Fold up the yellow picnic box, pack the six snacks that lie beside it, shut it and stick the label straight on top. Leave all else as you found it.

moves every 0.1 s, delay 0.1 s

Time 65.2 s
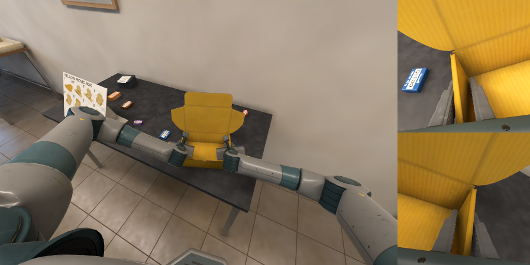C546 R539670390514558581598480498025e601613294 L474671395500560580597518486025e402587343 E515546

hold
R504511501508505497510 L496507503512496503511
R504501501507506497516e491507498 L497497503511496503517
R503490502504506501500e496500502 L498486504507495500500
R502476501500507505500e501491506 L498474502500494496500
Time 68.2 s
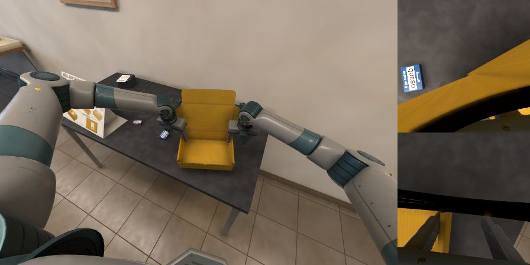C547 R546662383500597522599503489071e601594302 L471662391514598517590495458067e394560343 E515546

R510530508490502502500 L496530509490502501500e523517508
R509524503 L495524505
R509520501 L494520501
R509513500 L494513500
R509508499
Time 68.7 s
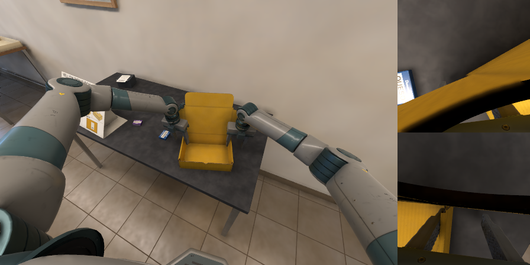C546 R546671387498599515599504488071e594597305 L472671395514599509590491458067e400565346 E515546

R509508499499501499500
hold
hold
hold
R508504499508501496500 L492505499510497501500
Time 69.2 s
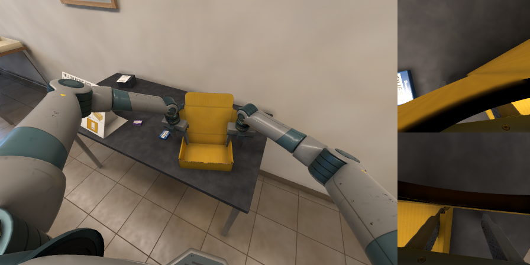C546 R547672387498599515599504488071e593597305 L472671395514599508590491457067e401566346 E515546

R506502500516500493500 L492503497519493501500
R504501499524499491490 L492501495527490501490
R502499498527498491500 L494500492530489500500
R502497498529499491490e523518477 L495499492532489499495
R502496499530499491483 L497499493534488499485
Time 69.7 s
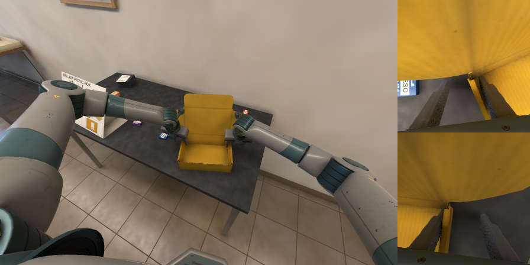C546 R545671387506591542600498490060e601602298 L471671394509591539595504470058e395567343 E515546

R501496500533499489500 L498498494537487499500
R504497500536499488486 L496498495540486499488e508555489
R503497499533498488500 L497498496536490499500e512551490
R508498499527499489500 L493499498530494501500e511539492
R508501498519499491500 L493503499521498503500e511527495
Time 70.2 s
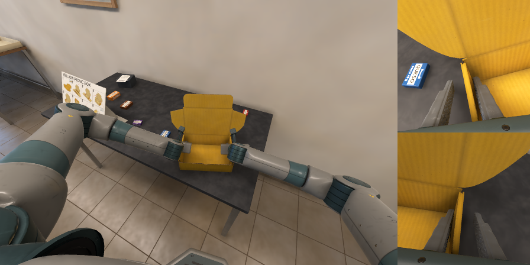C547 R543670387513564576599490491039e604613289 L472670392502563578599511489039e397585339 E515546

R508506498514500492500 L493506499515500505500
R508508500511500493500 L492512499510500505500
R508512500509500493500 L492516499508500506500
R508514499
hold
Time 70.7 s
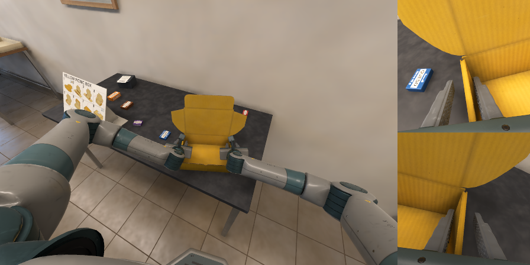C546 R543670388514557581599486493038e603615289 L473670393502556582598514488038e399588340 E515546

hold
R509510497509502495500 L492512498510499504500
hold
hold
hold
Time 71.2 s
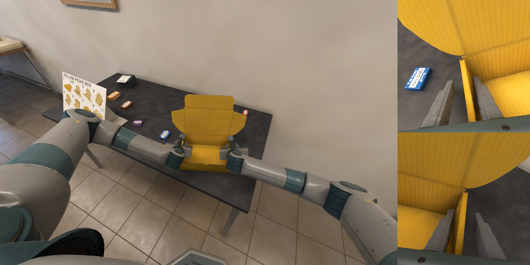C546 R543670388515558580599485493038e603615289 L473670393502557582598514488038e399588340 E515546

hold
hold
hold
hold
hold
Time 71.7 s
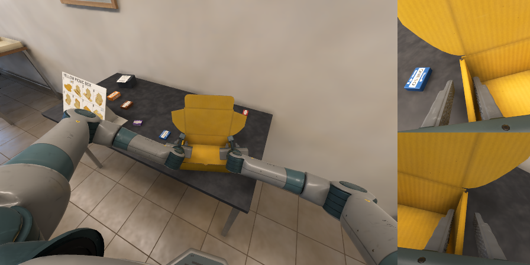C546 R543670388515558580599485493038e603615289 L473670393502557582598514488038e399588340 E515546

hold
hold
hold
hold
hold
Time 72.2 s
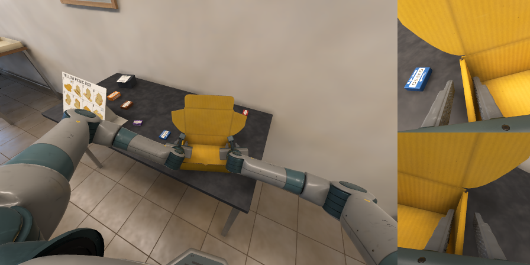C546 R543670388515558580599485493038e603615289 L473670393502557582598514488038e399588340 E515546

hold
hold
hold
hold
hold
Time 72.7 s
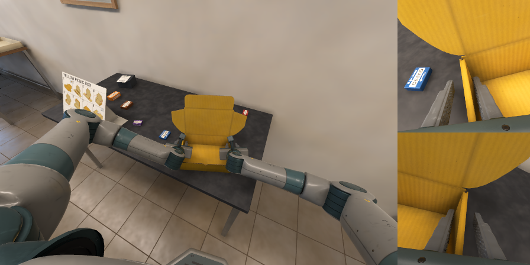C546 R543670388515558580599485493038e603615289 L473670393502557582598514488038e399588340 E515546

hold
hold
hold
R508510498509502496504 L491511498510499504504
hold
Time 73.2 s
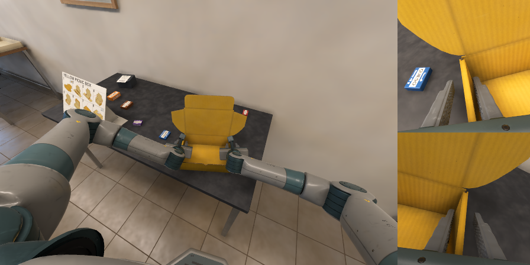C546 R543670388515557580599485492043e603615289 L473670393501557582598514488039e399588340 E515546

R507510499509501496505 L492510500510499504509
R507510499
R506510499508500497507 L495511499509501503507
L495511499
hold
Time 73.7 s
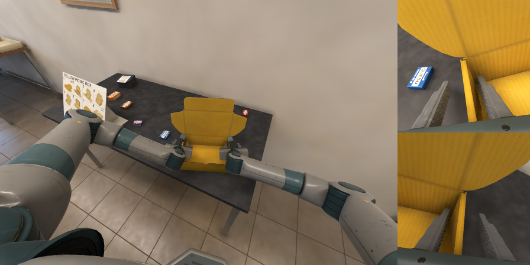C546 R544670388517556581598484491055e603615289 L472670393499557582598516490055e400588340 E515546

R505507499 L495507499
R505502499 L495501499509501502500
R505496499e503503495 L495496499
R505491498e505501496 L495491499
R505487497e506499496 L495488497
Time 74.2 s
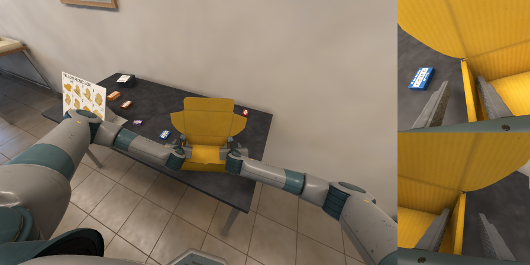C546 R544669387518555581598483491055e603615288 L471669392499555584598517491055e399588339 E515546

R504485494e507499495 L496486495
R502487493 L497487494
hold
R502496497
R502499499
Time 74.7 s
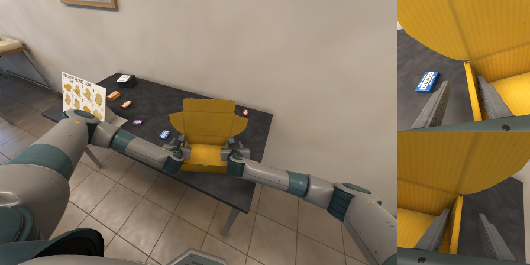C546 R544665385518551584598482490055e605614287 L470665391499550586598518490055e398588338 E515546

hold
hold
R502500499500501500503 L500500499500500501503
R502503499 L500503499
R500505498500500500511 L501505498500500500511
R497503495 L503502494
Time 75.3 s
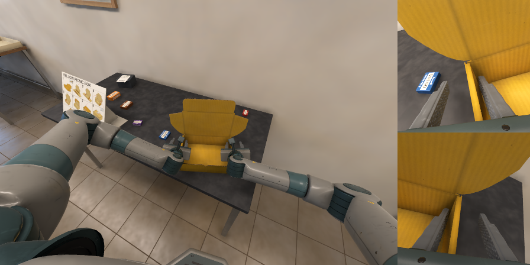C546 R545665385518551584598482490069e605615286 L470665391499550586598519490070e398589338 E515546

R492495491500500500494 L506495490500500500494
R490482486 L508481485e506494505
R489469482498500501486 L509470480498499500492
R490464479488501506500e503495503 L508464478486497496500e490481503
R491463477475502512500e503490507 L506463475473494492500e476481496
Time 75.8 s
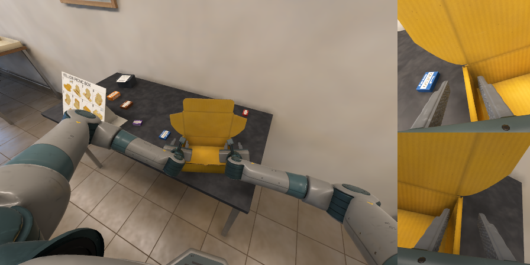C547 R542660381518552584598483490056e606614287 L473660386499551586598518490056e398586339 E515546

R494463473465502516500 L502461473463494489500e467472493
R497460469461501517500 L498460468459496489500e465463493
R499466472468500514500 L497465472467498491500
R500477480 L499476480479500494500
hold
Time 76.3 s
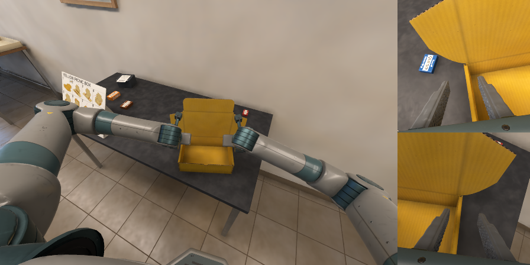C547 R540646371506584555600498492056e608605292 L472646376502583555600502492056e387574337 E515546

L501496495496500499500
L501498498
hold
L500499499500500500506
R519500501499503500500 L489501503498511503500
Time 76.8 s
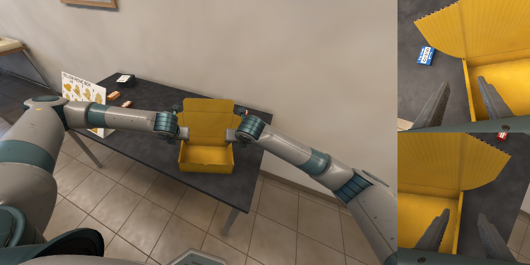C547 R540645370504586550600500492056e608605292 L472645374504586550600500492056e386573337 E515546

R544501504499506501503 L474505507495527508509e467480483
R566503507499509501500 L460508512493540511500e456463477
R575505508499510501500 L455509513492546513500e458462476
R576506509499510501500 L456510514492547512507e468465480
R575506509499510500500 L461510516492546512500e480472487
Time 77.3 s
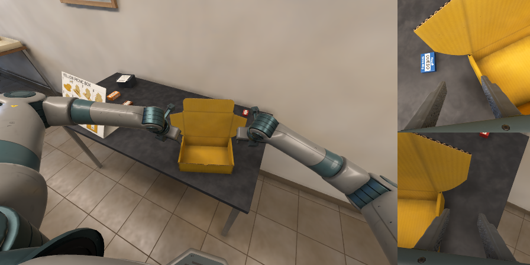C546 R559646372508587548599500483056e619603285 L461648378512591540587510453076e372562329 E515546

R574507509499510500505 L465511520492545512506e491477495
R573507508499510500500 L471510524493545512500e506481506
R573507508499510501500 L477510528493545513500e516485514
R573506508499510501500 L483510533493546513507e527489522
R575507508499510501500 L489511538492547513500
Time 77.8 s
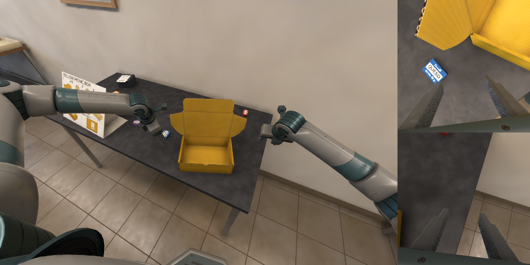C546 R588649376514588545595501470061e630599276 L448653387515597521541513410089e373555330 E515546

R577507508498511500500 L493511543492548514506
R579507509499511500503 L497511547492549514500
R581507509499511500500 L498511549492550514500
R583507509499511500500e508489496 L499508539494540511500
R586507509499512500500e505487501 L500504523
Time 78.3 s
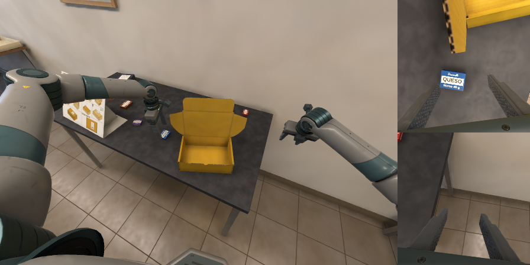C547 R618652380519589541590501457064e635596272 L445657405504600502476503403095e394557343 E515546

R588507509499512500500
R588507509499512500500
R587507509499512500503
R586507510499512500500
R569507507499510500500
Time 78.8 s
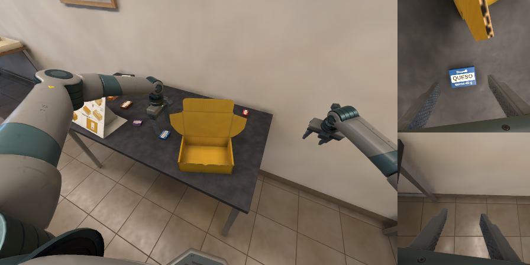C547 R653656384524590535582500443067e634591276 L445658409500600500462500408095e398558345 E515546

R543504503
R518501500 L500499499
hold
hold
hold
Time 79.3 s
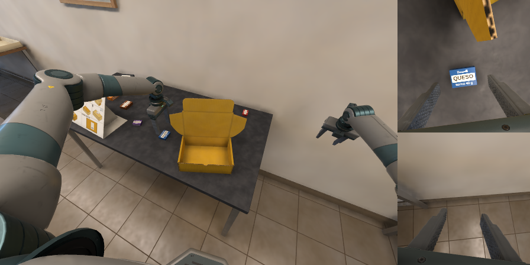C547 R668657385526591533578500437067e632589280 L445658409500600500462500408095e397558345 E515546

hold
hold
hold
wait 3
R499498499 L498498499
hold
